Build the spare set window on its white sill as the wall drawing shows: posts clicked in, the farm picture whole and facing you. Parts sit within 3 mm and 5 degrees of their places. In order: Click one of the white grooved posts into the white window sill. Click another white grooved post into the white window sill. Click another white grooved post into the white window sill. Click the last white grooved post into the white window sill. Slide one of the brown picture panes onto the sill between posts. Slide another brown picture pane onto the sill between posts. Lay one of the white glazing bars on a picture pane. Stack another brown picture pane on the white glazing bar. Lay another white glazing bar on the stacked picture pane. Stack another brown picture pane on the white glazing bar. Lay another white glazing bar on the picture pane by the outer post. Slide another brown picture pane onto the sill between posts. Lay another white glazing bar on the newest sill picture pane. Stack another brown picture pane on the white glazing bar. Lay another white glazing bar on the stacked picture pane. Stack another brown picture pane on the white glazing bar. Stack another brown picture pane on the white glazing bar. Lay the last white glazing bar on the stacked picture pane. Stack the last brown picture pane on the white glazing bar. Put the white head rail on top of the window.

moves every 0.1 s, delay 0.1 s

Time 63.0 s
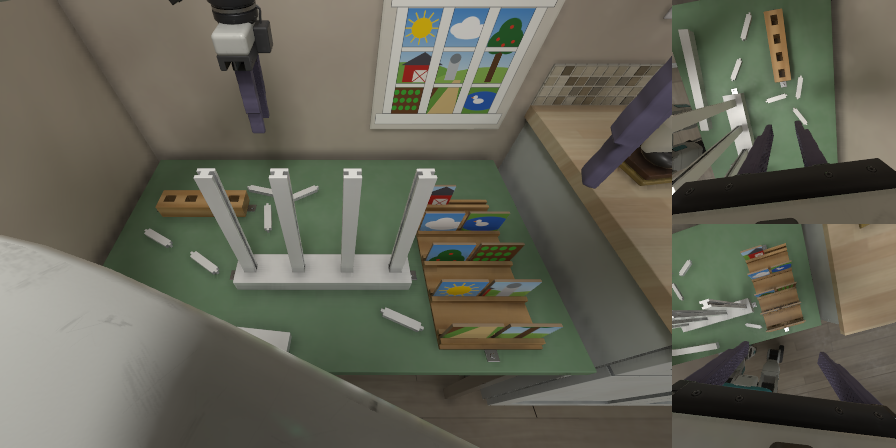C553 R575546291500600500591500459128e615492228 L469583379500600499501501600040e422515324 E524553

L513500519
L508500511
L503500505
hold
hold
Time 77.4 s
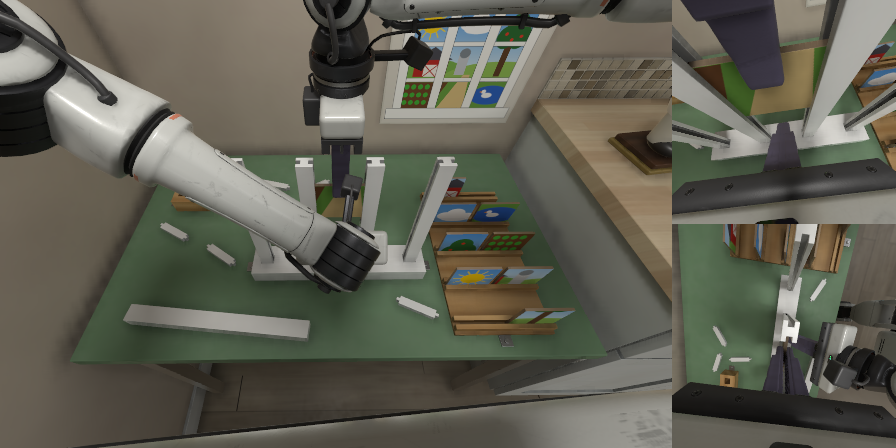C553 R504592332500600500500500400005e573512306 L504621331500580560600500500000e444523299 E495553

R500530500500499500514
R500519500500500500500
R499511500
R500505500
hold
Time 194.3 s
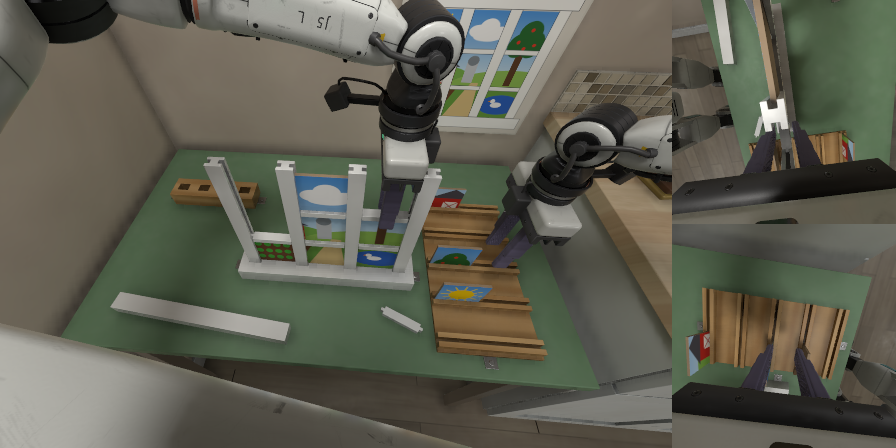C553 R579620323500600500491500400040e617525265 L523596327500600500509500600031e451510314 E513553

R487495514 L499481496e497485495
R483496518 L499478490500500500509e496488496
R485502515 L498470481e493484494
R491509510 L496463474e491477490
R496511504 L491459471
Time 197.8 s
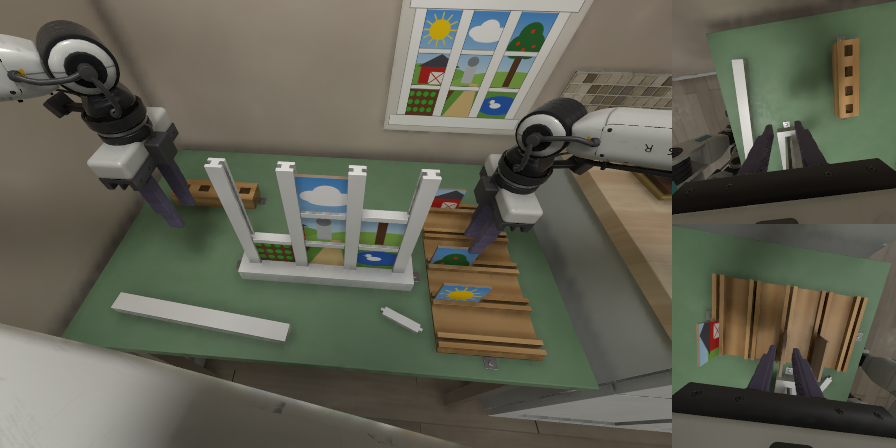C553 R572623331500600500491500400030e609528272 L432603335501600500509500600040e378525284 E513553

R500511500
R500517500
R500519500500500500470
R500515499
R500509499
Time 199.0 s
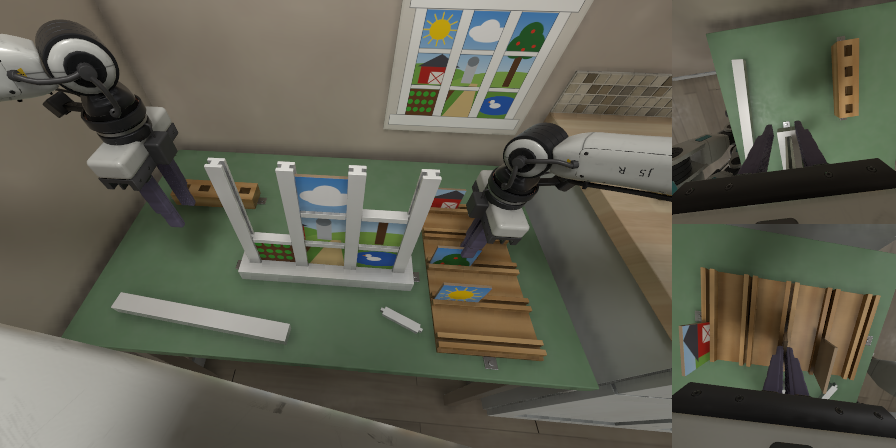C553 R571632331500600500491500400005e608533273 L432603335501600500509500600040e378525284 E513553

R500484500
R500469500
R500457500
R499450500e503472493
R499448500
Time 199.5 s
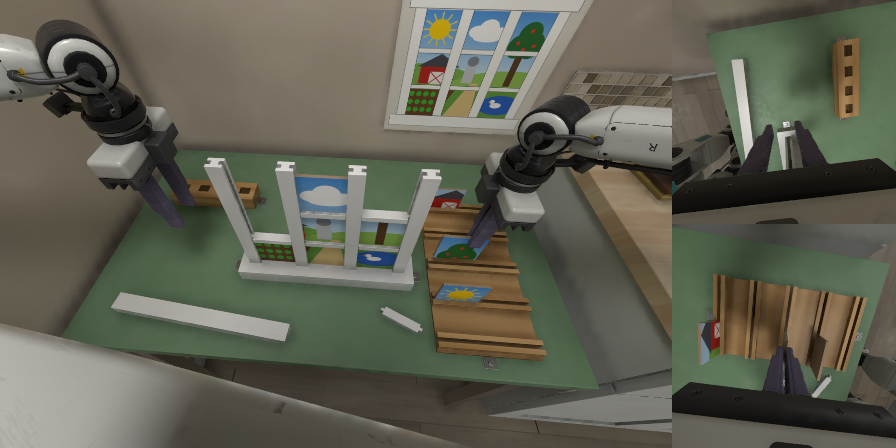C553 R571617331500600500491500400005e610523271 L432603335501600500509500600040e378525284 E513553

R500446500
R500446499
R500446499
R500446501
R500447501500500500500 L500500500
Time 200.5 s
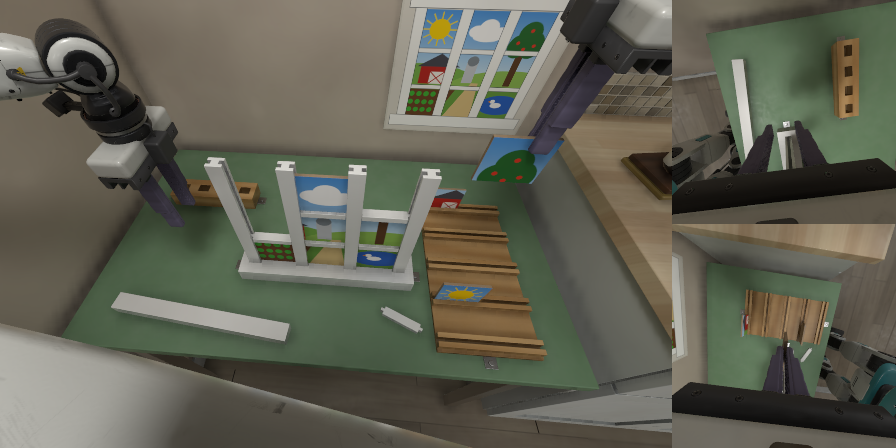C553 R569557330500600500491500400005e605499265 L432603335501600500509500600040e378525284 E513553

R465466497
R455479496
R450494496e472489510
R448505495e473493510
R450512495e475498511
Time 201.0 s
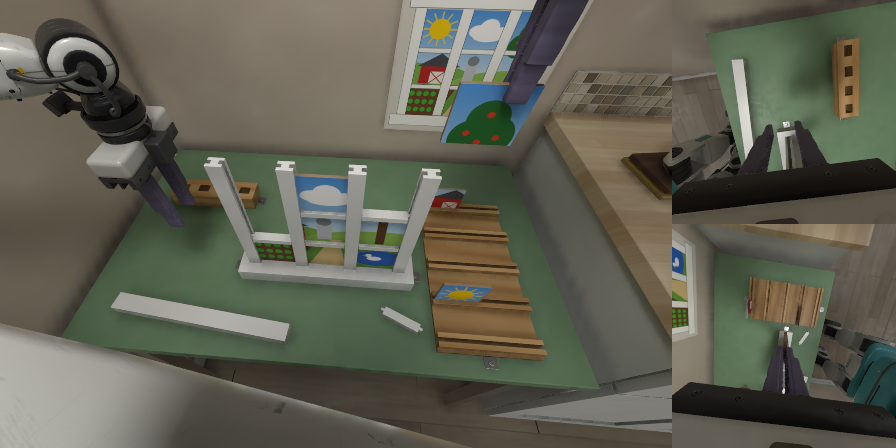C553 R547545328501600500491500400005e590492271 L432603335500600500509500600040e378525284 E513553

R455513496
R465512497
R477512498
R489511499
R497510500
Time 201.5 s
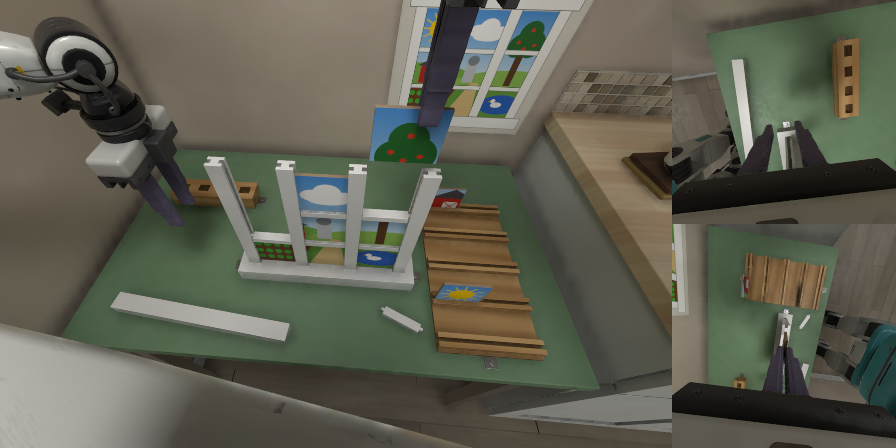C553 R528551327500600500491500400005e582493275 L432603335501600500509500600040e378525284 E513553

hold
hold
hold
hold
R501501500
hold
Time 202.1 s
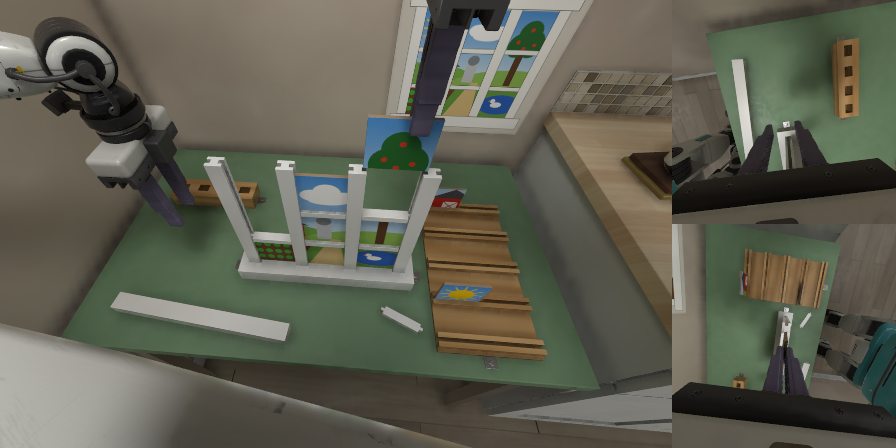C553 R528553327500600500491500400005e582493275 L432603335501600500509500600040e378525284 E513553

R500503500
R500505500
R500506500
R500505500
hold
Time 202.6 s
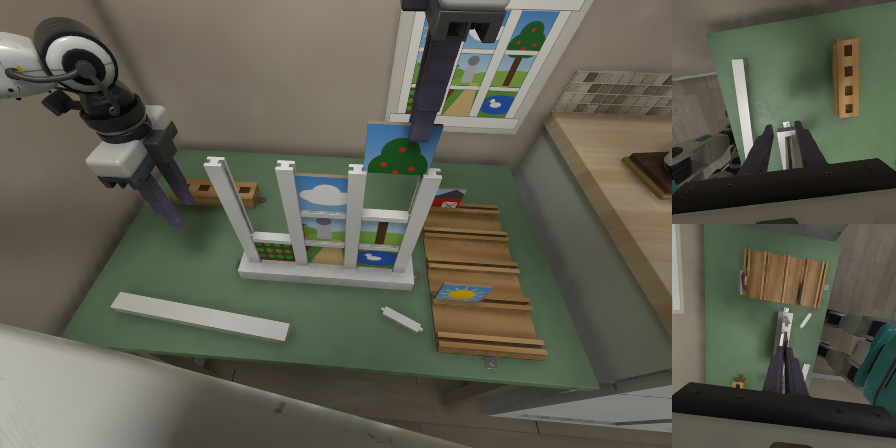C553 R528556327500600500491500400005e582494276 L432603335501600500509500600040e378525284 E513553

hold
hold
R500507500
R500517500
R500530501
R500539500
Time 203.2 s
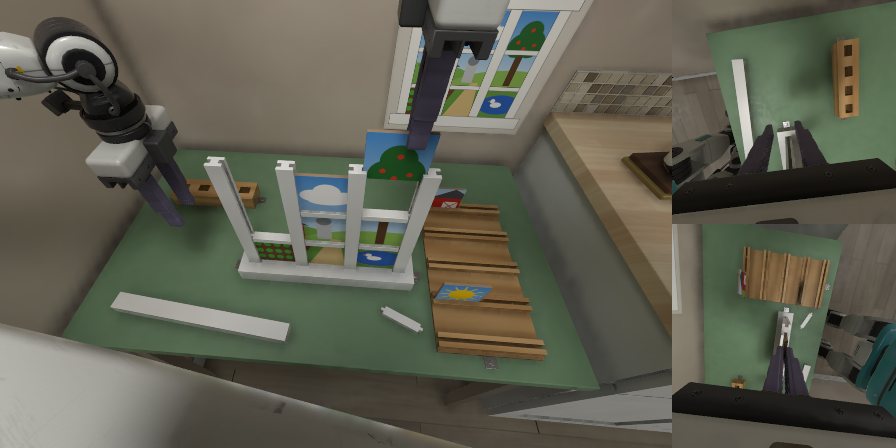C553 R528561327500600500491500400005e584497277 L432603335501600500509500600040e378525284 E513553

R501538500e505513506
R500531500500500501514e503510504
R500521500
R500512500
hold
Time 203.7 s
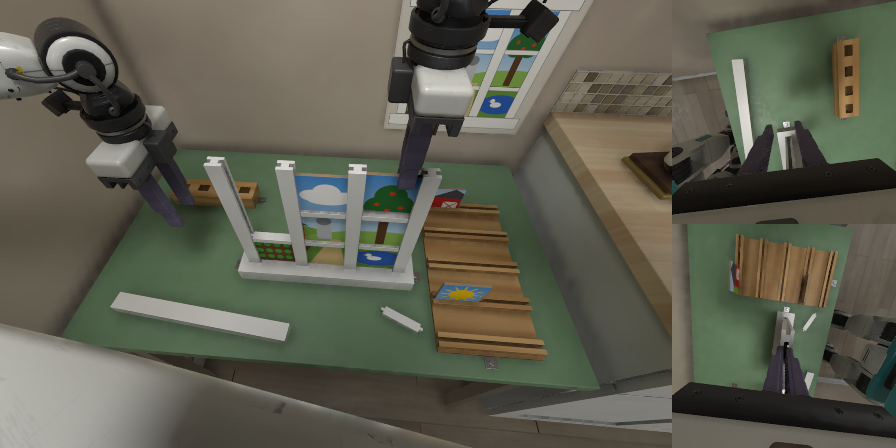C553 R528578327499600500491500400013e586502279 L432603335501600500509500600040e378525284 E513553

R500501500
hold
hold
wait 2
R500492500 L503497505
R500483500 L507494511
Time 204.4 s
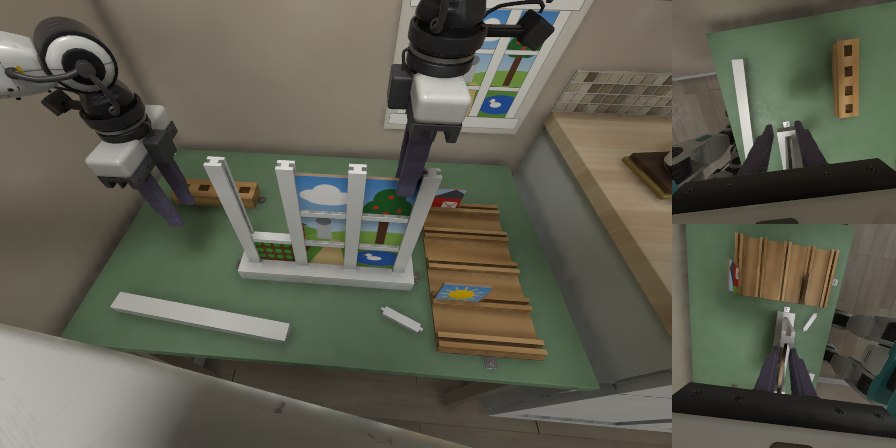C553 R528577327499600500491500400019e586502279 L433602336501600500509500600040e378525285 E513553

R502472500500501500500 L512488520
R506465500500503500511 L517483528e522484524
R519463500500506499500 L521479534
R533469500499507499500 L523478537
R545484501499507500500 L523478538
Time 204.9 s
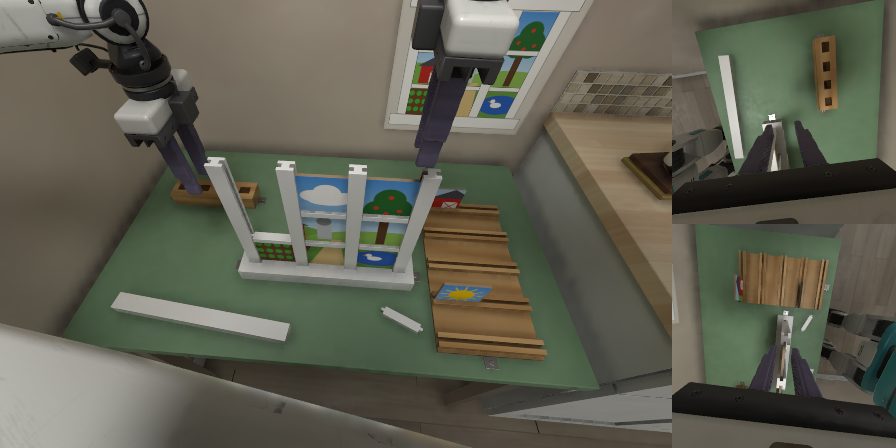C553 R536560327500600500484500401030e589496274 L442593351501600500509500600040e391518297 E513553

R552499502500507500500 L522478537
R555510501500507500500e533506483 L520480533501500501500
R554516501500506500500e530508483 L516484526
R552519501500505499500 L510490518
R551520501500505499500 L506494511
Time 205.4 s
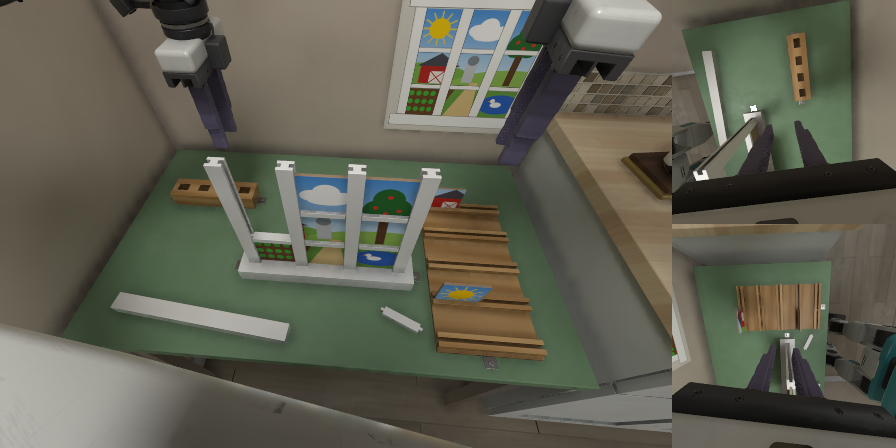C553 R565565328500600500472500404030e606500265 L452583367500600499509501600040e406514308 E513553

R552520501500506500500 L503497505
R552520501500506500500
R552520501500505499500
R552520502500505499500e515511488
R552520502500505500500
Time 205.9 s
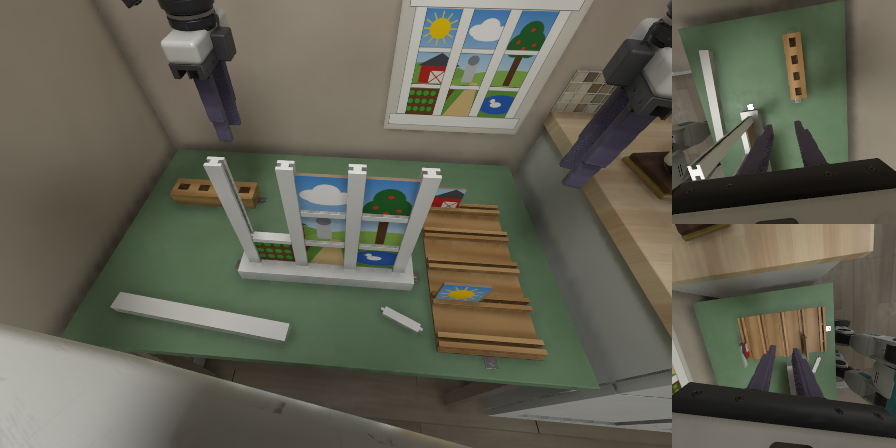C553 R594576328500600500462500407030e618508257 L453583368500600500509500600040e408514308 E513553

R552520501500505500500
R552520501500505499500
R551520502500505499500
R546518502500505499500
R539515501501504499500
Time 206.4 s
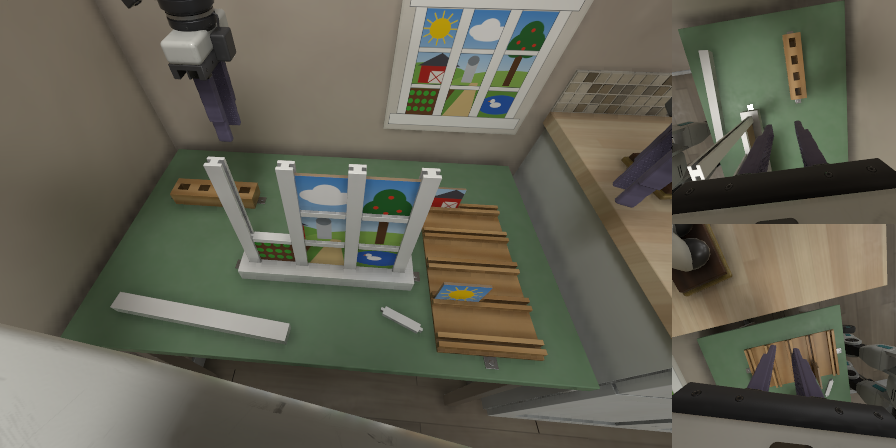C553 R621587329499600499453499411030e623516254 L453583368500600500509500600040e408514308 E513553

R528511500501503499500
R517507500
R507502501
R502500501
hold
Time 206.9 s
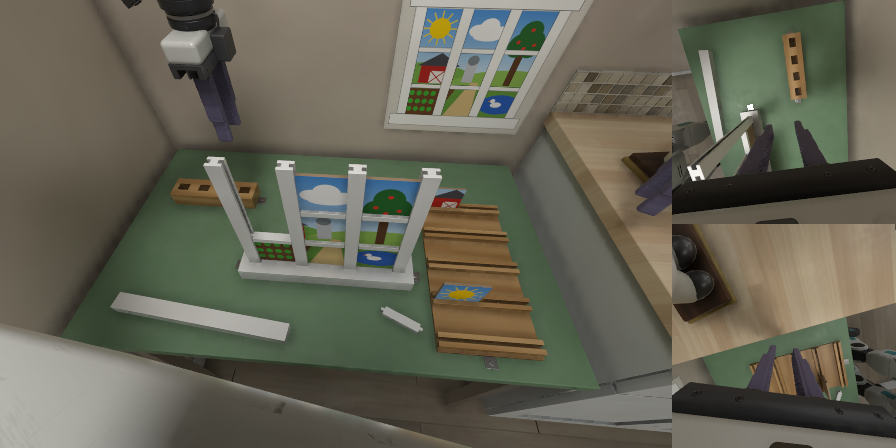C553 R630590329500600500451500413030e624518254 L453583368500600500509500600040e408514308 E513553

hold
B500500501
B500500509
B500500522
R498500501 B500500538
L498500500 B500500551
L498500500 B500500561
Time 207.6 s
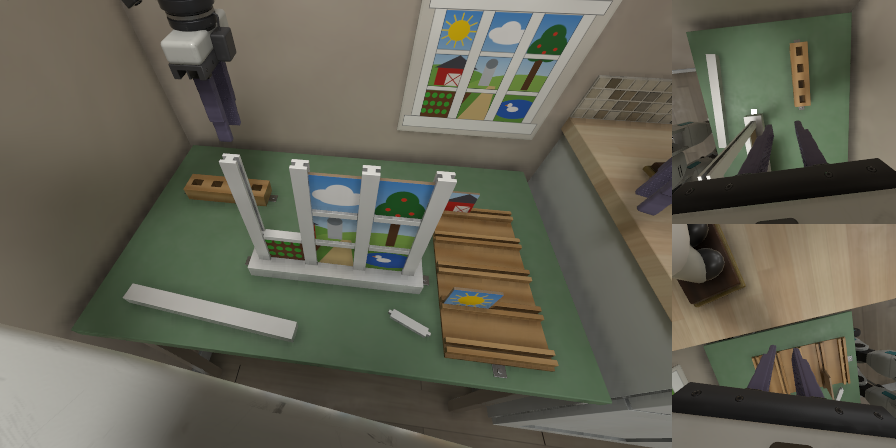C553 R630590329500600500451500413030e622518257 L453583368500600500509500600040e405514306 E513553

R499500500 B500500567
L499500500 B500500569
B500500567
B500500561
B500500551
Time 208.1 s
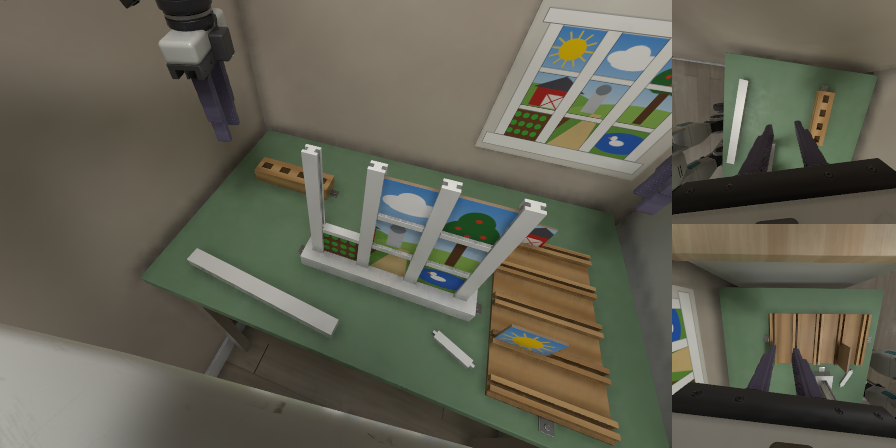C553 R629590329500600500451500413030e622518257 L452583368500600500509500600040e405514306 E513553

R501500500 L501500500 B500500538
L502500500 B500500523
R502500499
R502500498 L502499500
hold
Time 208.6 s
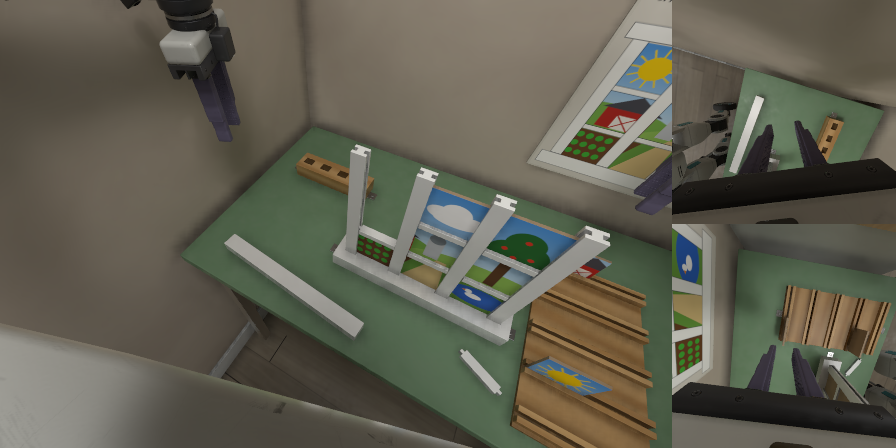C553 R630590329500600500451500413030e624518254 L453583368500600500509500600040e408514308 E513553

L500500500
hold
hold
hold
E496500
E476500
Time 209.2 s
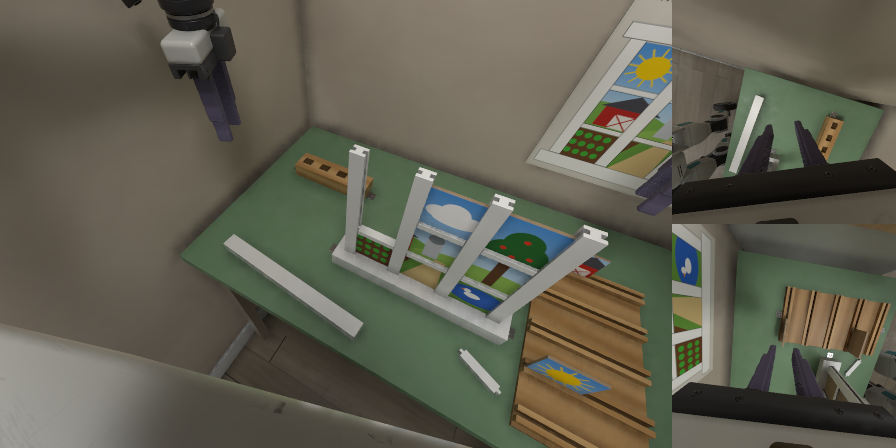C553 R630590329500600500451500413030e624518254 L453583368500600500509500600040e408514308 E513553

E447500
E421500
E413500
E427500
hold
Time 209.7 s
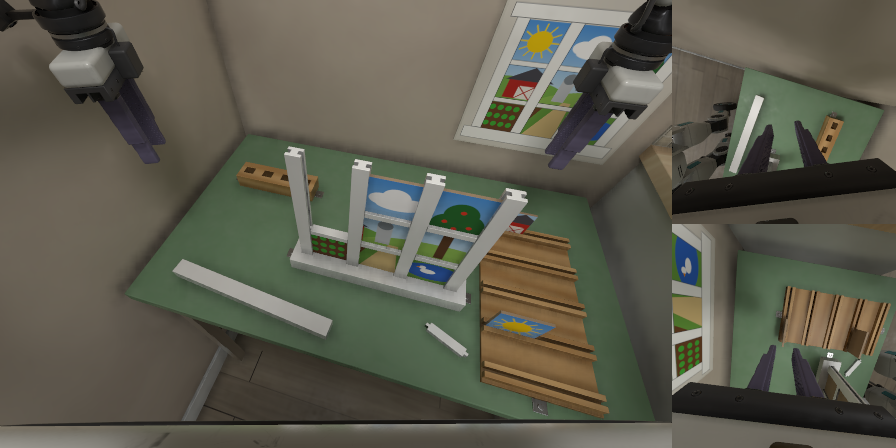C553 R592590365500600500482500402030e610518292 L412583345500600500476500597040e388514274 E494553

hold
hold
hold
hold
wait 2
R500506500 L504504498500501500520
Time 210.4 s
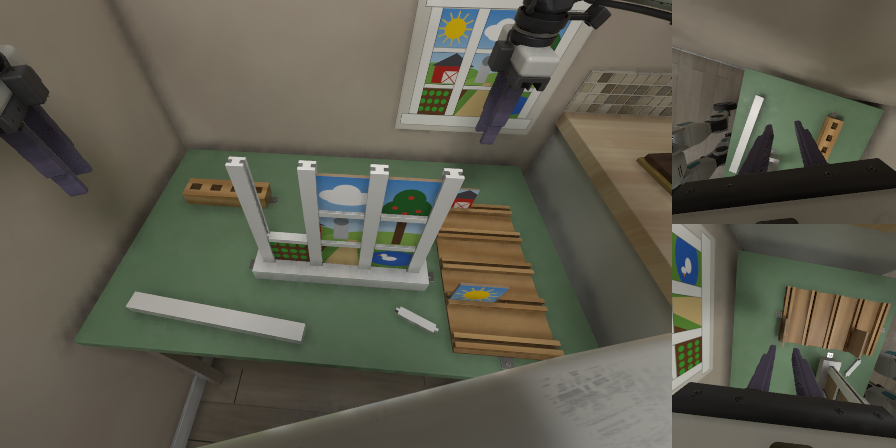C553 R577590374500600500492500400030e603518303 L400583335500600500466500594040e384514261 E488553

R501515500 L509510494500503500500
R502529499 L517520489500506501500
R502539499 L524527485499508501500
R503546499500501500500 L529532483499509500500
R503547500 L531535481499510500500
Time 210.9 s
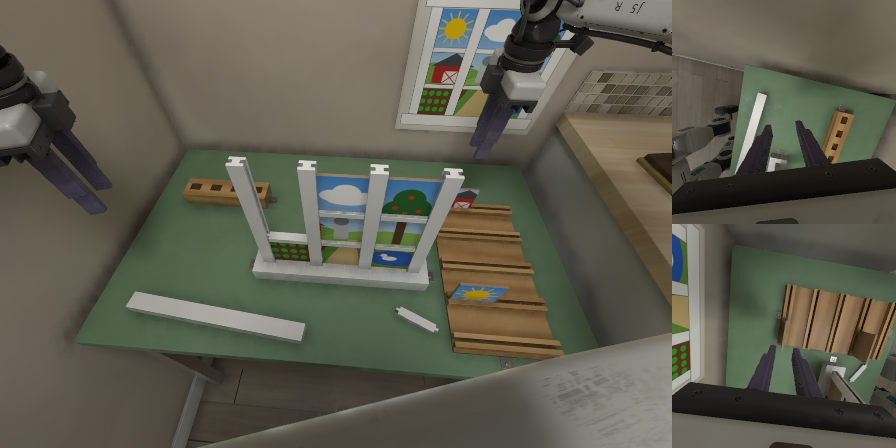C553 R578604373500600500492500400030e604525304 L408592330498600499475500597060e383517260 E488553

R502540500 L530536479499511500500
R501531500 L529536478499511500500
R500521500 L528536477500511500500e501509504
R500512500 L528536477500511499500e501510504
R500505500 L527536475500511498500e501512504
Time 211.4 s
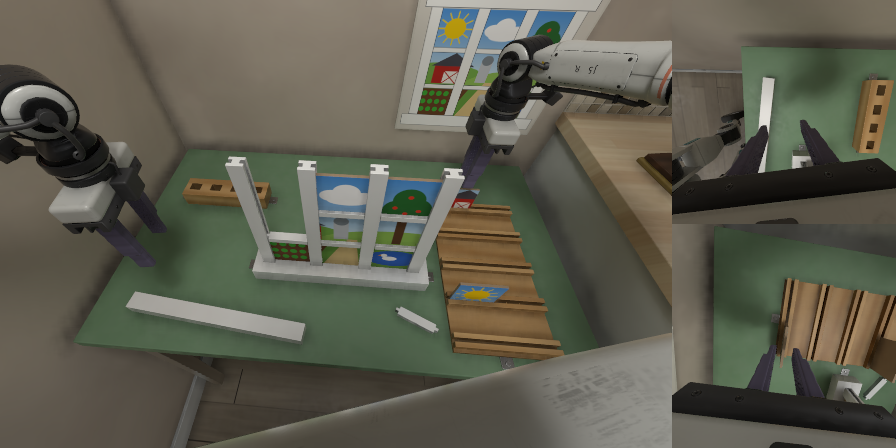C553 R579622373500600500492500400030e602532305 L425612318497600499496501600060e383523262 E488553

L526536475500510498500
L524535476500510499500
L523533477500510499500
L519527481501508499500
L514521486501506499500
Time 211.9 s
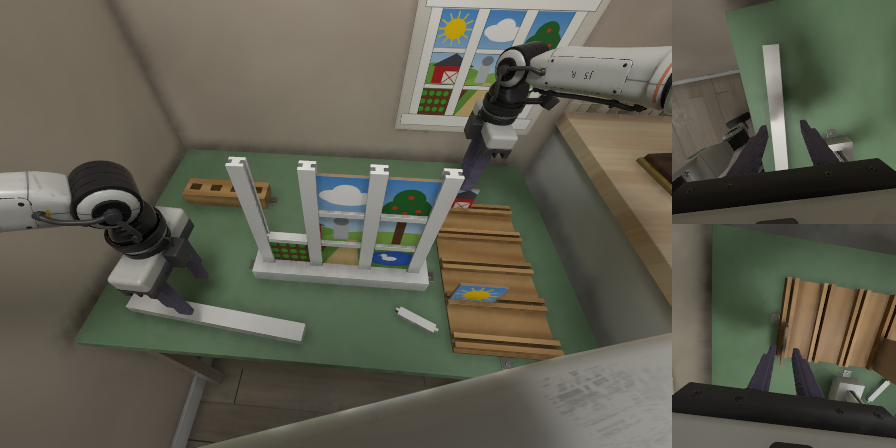C553 R579623373500600500492500400030e602532305 L438631305499600500515501599060e384531266 E488553

L508515492
L503510497
L500505500
hold
L500500500
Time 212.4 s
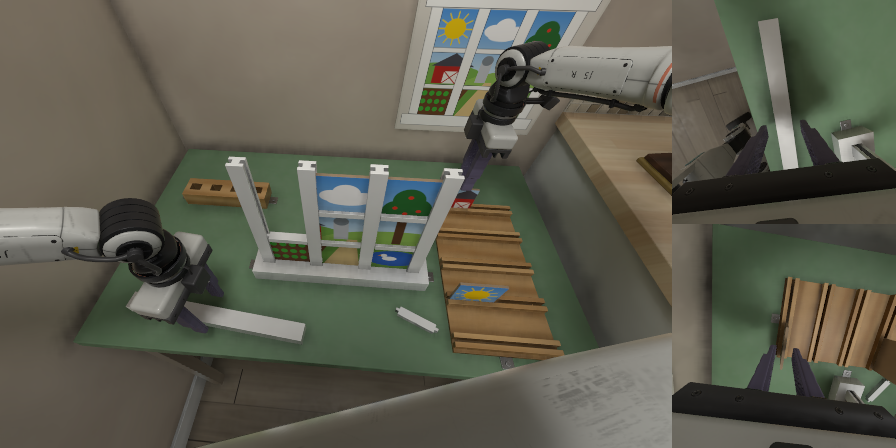C553 R579623373500600500492500400030e602532305 L441638302500600500519500598060e385533267 E488553

hold
R500501500
R499506500
R499511500
R499516500
R500518500500501500470
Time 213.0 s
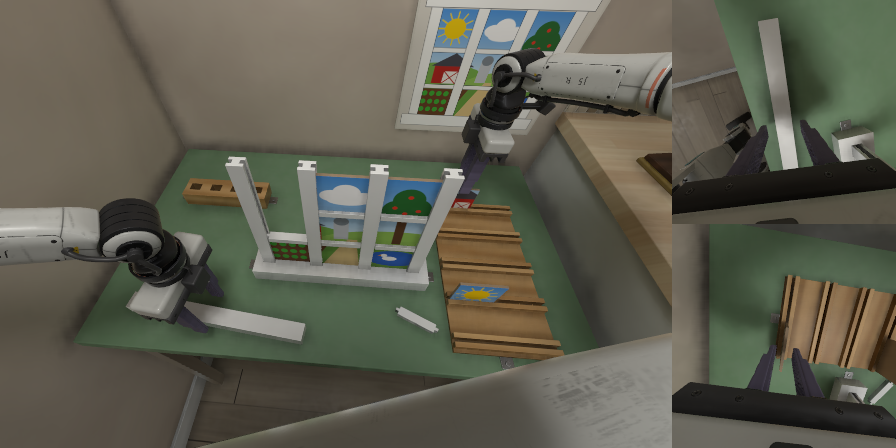C553 R578627373500600500492500400030e601534306 L441638302500600500519500598060e385534267 E488553

R500515500
R500509500
R500505500
hold
hold
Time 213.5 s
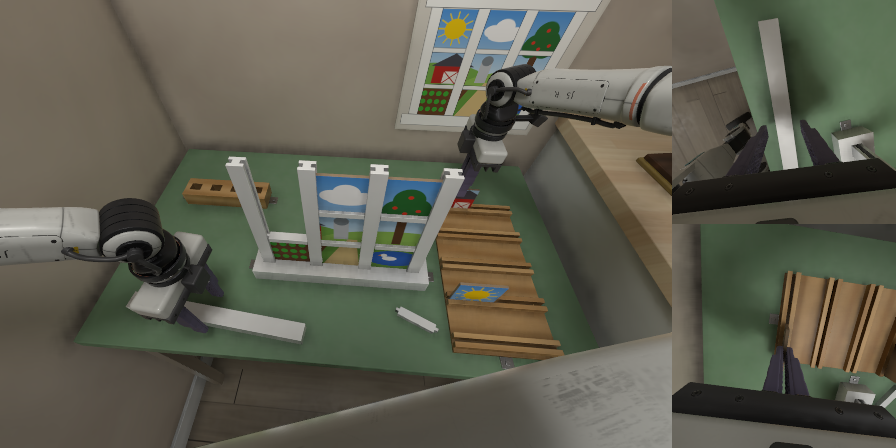C553 R578632373500600500491500400005e600537307 L441638302500600500519500598060e385533267 E488553

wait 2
R500494500
R500486500
R499478499e504485498 Le499500500
R495473497
R484468493
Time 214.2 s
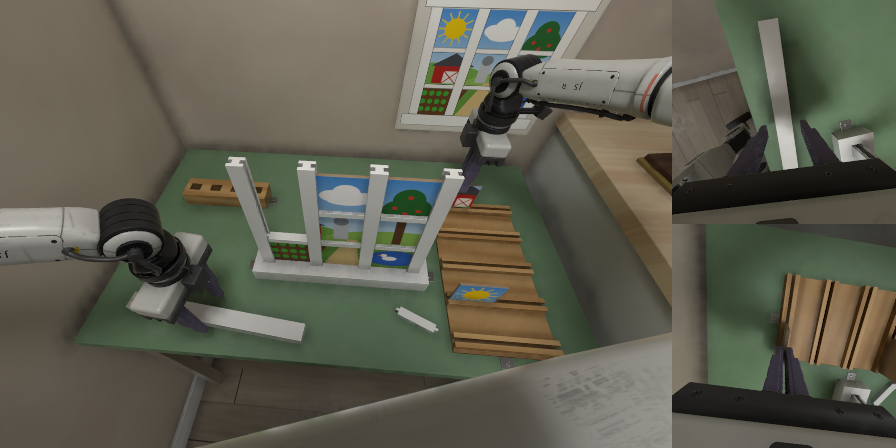C553 R578625373500600500491500400005e602532306 L441638302500600500519500598060e385534267 E488553

R473466488
R465464486
R462464484
R460465483
R460466483
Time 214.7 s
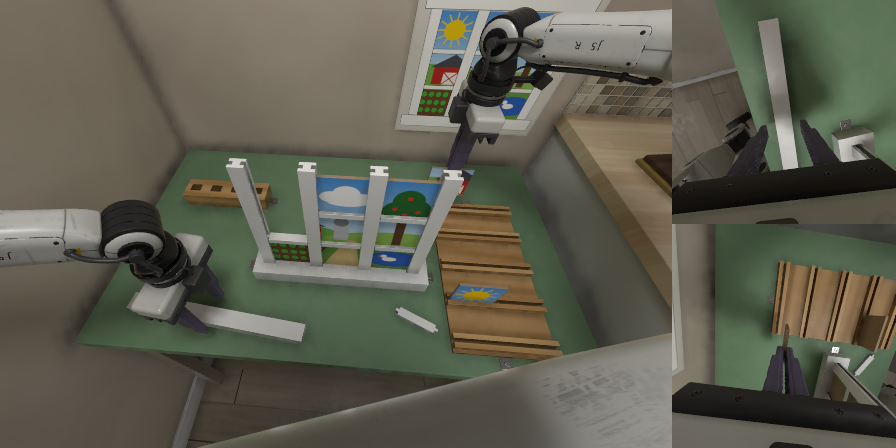C553 R561606366500600501491501400005e602522305 L441638302500600500519500598060e385534267 E488553

R460466483e486480503
R459466483e491487501 Le501498501
R459466482e483482503
R460467483e478477503
R460467483e477480503
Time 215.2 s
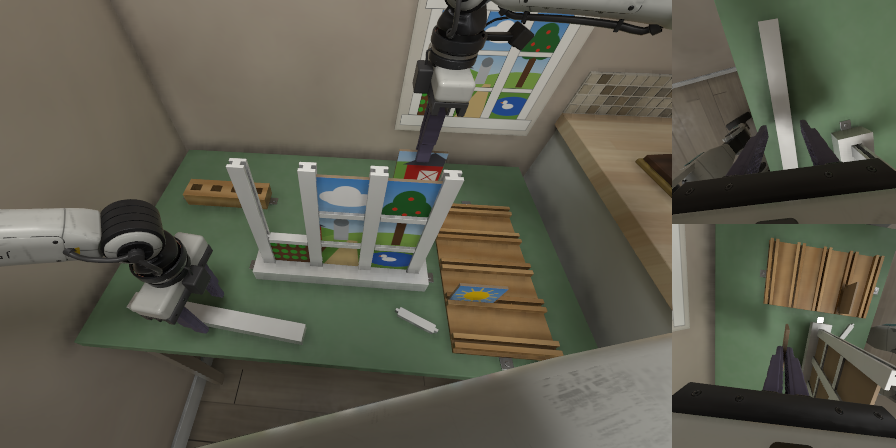C553 R539587356500600501491501400005e593511306 L441638302500600500519500598060e385534267 E488553

R459466483e477482503
R459467483e475482502
R460466483e473482501
R460466483e471482500
R459467483e469483499
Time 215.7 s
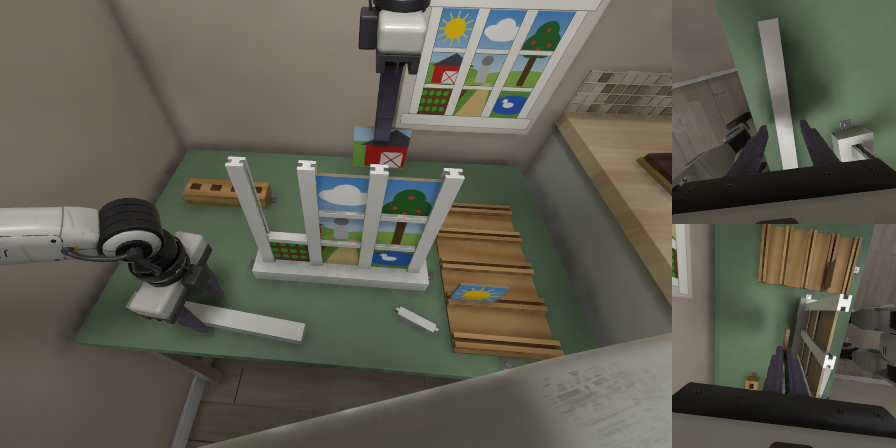C553 R517568347500600500491500400005e578501307 L441637302500600500519500598060e385533267 E488553

R459467483e467484497
R459467483e465484495
R458468483
R458471482
R459480482
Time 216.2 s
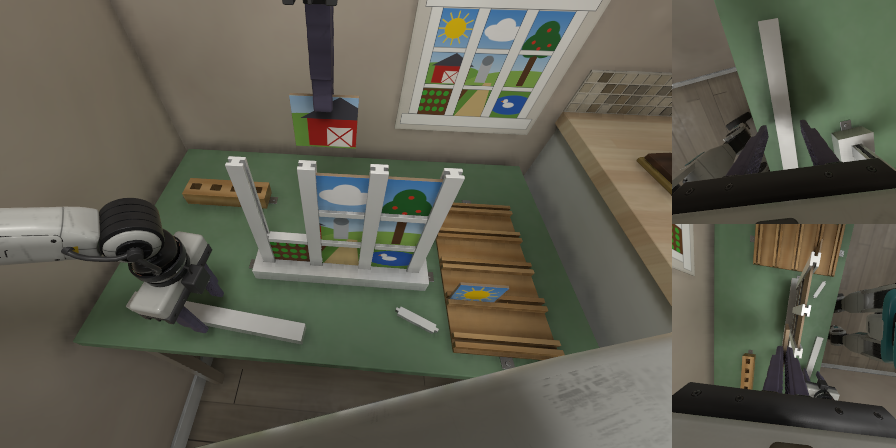C553 R494550338500600500491500400005e558492305 L441637302500600500519500598060e385533267 E488553

R463491484
R473506489
R485518495
R494519498500499501500
R499514500
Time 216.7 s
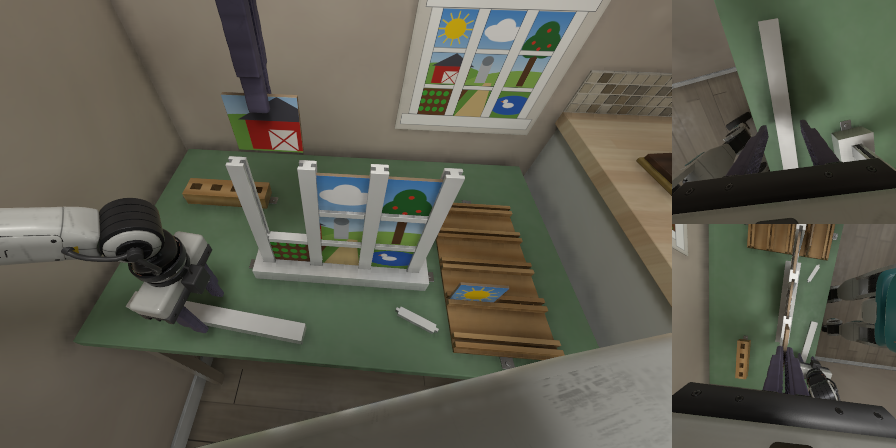C553 R479551332500600500491500400005e548494304 L441637302500600500519500598060e385533267 E488553

hold
R500502500
hold
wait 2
R500499500
R499499500
